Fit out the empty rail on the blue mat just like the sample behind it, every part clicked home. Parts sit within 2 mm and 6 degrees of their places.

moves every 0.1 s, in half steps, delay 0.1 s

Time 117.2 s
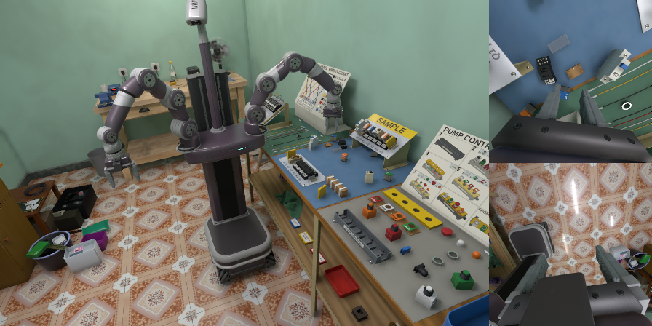C530 R352662505500600501405500468094e388561545 L607670614500600499408500539038e552572607

L515530523
L506520510502502496500
L501512503
hold
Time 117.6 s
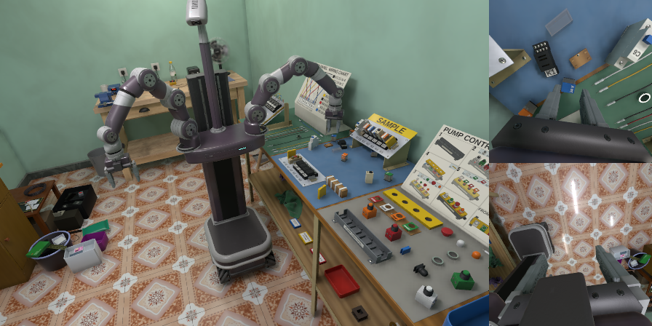C530 R352662505500600501405500468094e388561545 L611677620501600500410501544038e557577611

L498502499500500500500
L500500500
hold
hold
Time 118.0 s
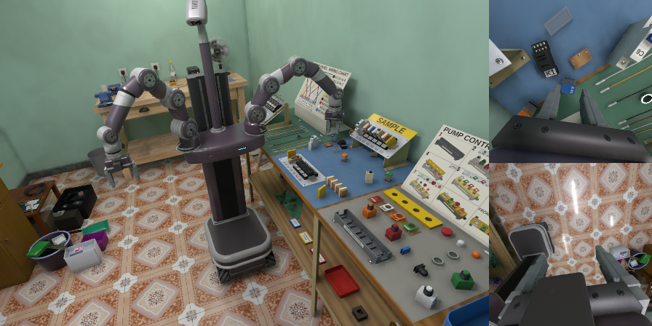C530 R352662505500600501405500468094e388561545 L611678620501600500410501544038e558578611

hold
hold
L498498499
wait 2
L500514500
L502530501500502500500
L502536501
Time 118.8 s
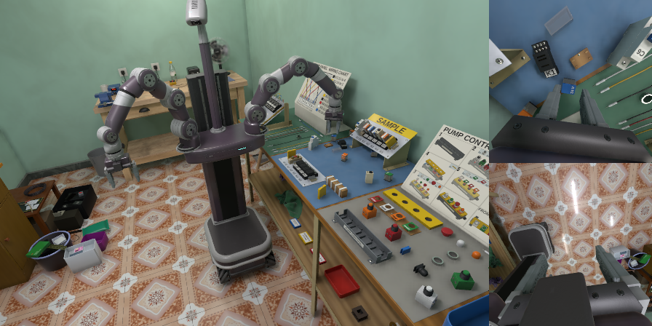C530 R352662505500600501405500468094e388561545 L611679620501600500410501544038e558578611

L500532500
L500524500500500500500
L498516499
L498510499
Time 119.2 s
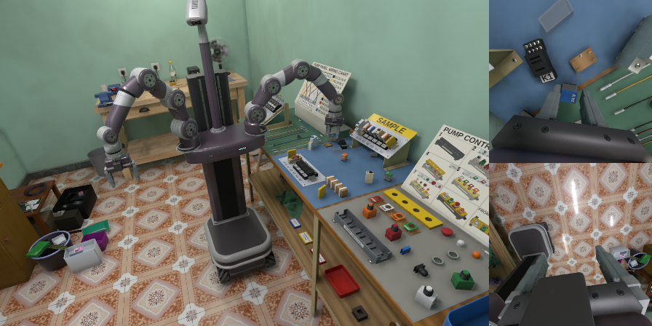C530 R352662505500600501405500468094e388561545 L612686620501600500411501545038e561582611

hold
L500500500
L500500500500500500462
hold
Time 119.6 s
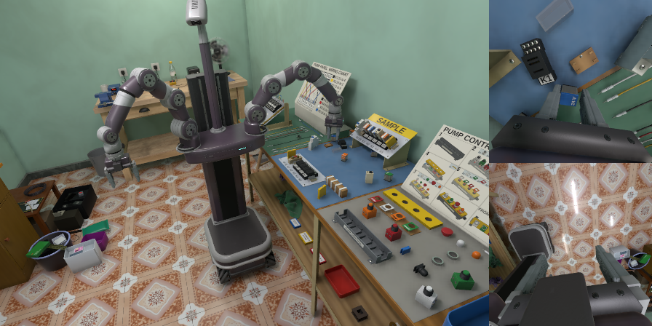C530 R352662505500600501405500468094e388561545 L612687620501600500411501545038e562583611

hold
hold
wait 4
L495482497
L488462494500498500500
